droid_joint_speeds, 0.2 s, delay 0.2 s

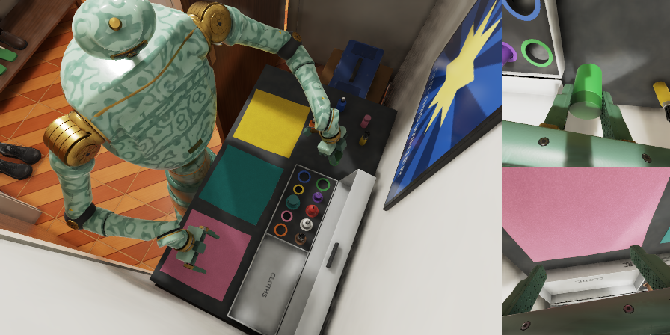R joints -3 31 -22 116 46 -83 33, 379 -218 92, 44 18 -88, -38 92 -1, 110. L joints 30 46 -43 92 62 -80 61, 496 336 111, 37 3 -93, -9 100 -1, 35. Torso joints 505. Base. Camera 635 -207 1299, -27 24 -93, 75 66 -5

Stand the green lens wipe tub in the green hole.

[0.00, 0.00, 0.00, 0.00, 0.00, 0.00, 0.00, 0.00, 0.15, -0.31, -0.14, -0.12, -0.05, -0.06, -0.19, 0.72, 0.000, 0.000, 0.000, 0.00]
